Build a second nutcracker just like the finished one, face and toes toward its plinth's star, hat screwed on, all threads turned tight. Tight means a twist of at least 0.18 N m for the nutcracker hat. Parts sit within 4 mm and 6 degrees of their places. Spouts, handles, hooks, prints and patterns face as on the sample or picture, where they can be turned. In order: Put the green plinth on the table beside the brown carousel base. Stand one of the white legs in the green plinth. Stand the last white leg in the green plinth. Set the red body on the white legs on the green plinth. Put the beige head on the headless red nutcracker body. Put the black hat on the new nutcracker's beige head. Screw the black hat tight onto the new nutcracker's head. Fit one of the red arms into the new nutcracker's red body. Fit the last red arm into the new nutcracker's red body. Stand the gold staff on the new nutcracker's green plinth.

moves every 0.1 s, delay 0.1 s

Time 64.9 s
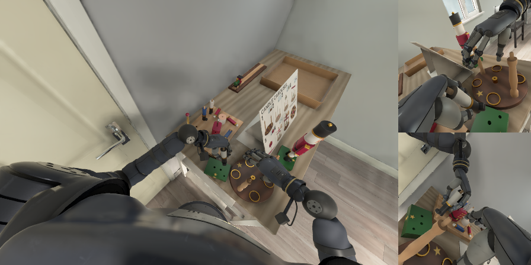C556 R557638299486588545443456569096t515488623i521606624m504606625r487607622l472604602e585620185 L527644314524596483408517466013t516467624i523434626m506444624r490457556l478458551e426628281 E517556

L500511487513513501500
L500512489512512501500
L500514493509508501500
L500514496505504501500
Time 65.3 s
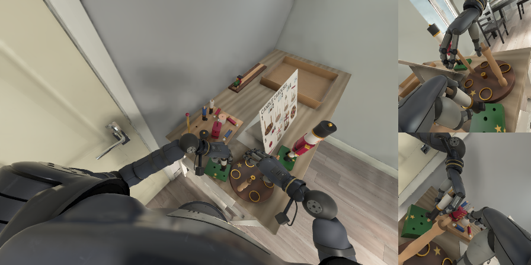C556 R557638299486588545443456569096t515488623i521606624m504606625r487607622l472604602e585620185 L528649309522598498403521488013t516467624i523434626m506444624r490457556l478458551e423627280 E517556

L500508498502502500500t503482494i498519494m500498501
Lt503483495i498518494
hold
L500500500
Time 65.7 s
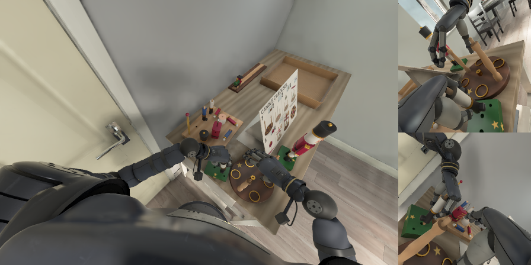C556 R557638299486588545443456569096t515488623i521606624m504606625r487607622l472604602e585620185 L527653308521598502403521493014t515467624i524434626m506443625r490457556l478458551e421627279 E517556

L500500500500500501500
L500501501501502505500
L500503501502504508500
L500504501501503506500
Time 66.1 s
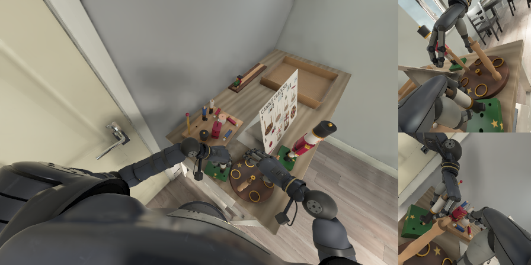C556 R557638299486588545443456569096t515488623i521606624m504606625r487607622l472604602e585620185 L527653308520598502402520493014t515467624i524434626m506443625r490457556l478458551e423627281 E517556

L500504500500501503500
L500504500
L500505499
L500504499
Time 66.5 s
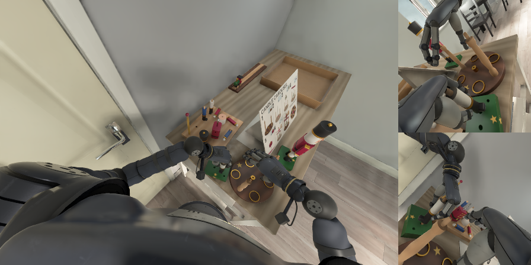C556 R557638299486588545443456569096t515488623i521606624m504606625r487607622l472604602e585620185 L527655308512599503401512497014t515467624i524434626m506443625r490457556l478458551e424627283 E517556

hold
hold
L500497500e502502497
L500494500
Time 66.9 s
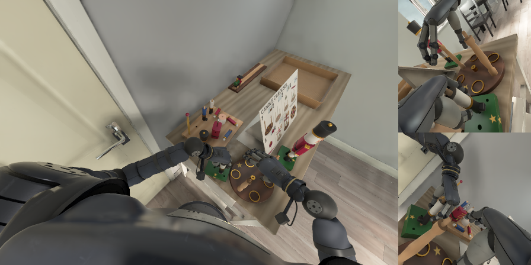C556 R557638299486588545443456569096t515488623i521606624m504606625r487607622l472604602e585620185 L527656308513599503401513497014t515467624i524434626m506443625r490457556l478458551e424627282 E517556

L500492500
L500493500
L500496500
hold
